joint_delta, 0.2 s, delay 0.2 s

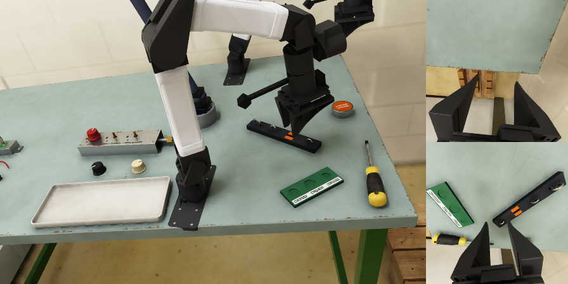R joints 31 0 111 62 87 -1, 277 -160 89, 9 11 -99, -54 84 4, 38. L joints 1 23 78 77 89 2, 397 293 114, 2 -1 -100, -3 100 -1, 75. Camera 336 -842 598, -28 75 -61, 96 22 -17

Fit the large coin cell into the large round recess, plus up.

R649468561437507507501
